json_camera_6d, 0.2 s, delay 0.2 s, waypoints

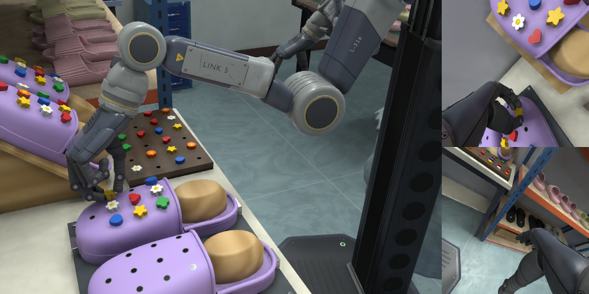R 197 -195 1333, -1 86 51, -100 4 -9, 96, tips 15 -12 123, 21 106 124, 4 106 125, -13 107 122, -28 104 102. L -183 67 734, 20 88 42, 91 -32 24, 15, tips 15 -31 124, 24 -60 125, 7 -62 125, -10 -40 64, -21 -38 58. Base. Camera 523, 1 -86 -51
{"right": {"position": [0.197, -0.195, 1.333], "rotation": [0.092, 0.509, -0.856, -0.996, 0.037, -0.085], "gripper": 0.096, "thumb": [0.015, -0.012, 0.123], "index": [0.021, 0.106, 0.124], "middle": [0.004, 0.106, 0.125], "ring": [-0.013, 0.107, 0.122], "little": [-0.028, 0.104, 0.102]}, "left": {"position": [-0.183, 0.067, 0.734], "rotation": [-0.349, -0.335, 0.875, 0.915, -0.324, 0.241], "gripper": 0.015, "thumb": [0.015, -0.031, 0.124], "index": [0.024, -0.060, 0.125], "middle": [0.007, -0.062, 0.125], "ring": [-0.010, -0.040, 0.064], "little": [-0.021, -0.038, 0.058]}, "base": [0.000, 0.000, 0.000]}

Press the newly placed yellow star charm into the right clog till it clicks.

{"right": {"position": [0.196, -0.195, 1.333], "rotation": [0.094, 0.509, -0.856, -0.996, 0.041, -0.085], "gripper": 0.096, "thumb": [0.015, -0.012, 0.123], "index": [0.021, 0.106, 0.124], "middle": [0.004, 0.106, 0.125], "ring": [-0.013, 0.107, 0.122], "little": [-0.028, 0.104, 0.102]}, "left": {"position": [-0.183, 0.068, 0.734], "rotation": [-0.349, -0.335, 0.875, 0.915, -0.325, 0.241], "gripper": 0.000, "thumb": [0.016, -0.039, 0.122], "index": [0.023, -0.057, 0.124], "middle": [0.006, -0.058, 0.124], "ring": [-0.010, -0.040, 0.064], "little": [-0.021, -0.040, 0.058]}, "base": [0.000, 0.000, 0.000]}
